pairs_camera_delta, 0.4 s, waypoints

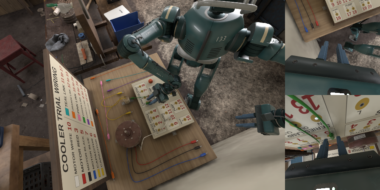R 46 39 819, -61 52 60, 32 85 -41, 25. L 441 120 588, -44 25 86, 22 -90 38, 25. Base. Camera 1598, -8 -41 -91

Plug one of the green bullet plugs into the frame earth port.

R: position x=-5 y=+8 z=+12 rotation rx=+0.0 ry=+0.1 rz=+0.1 | L: position x=+0 y=+0 z=+0 | base forward=+0 left=+0 turn_left=+0.0
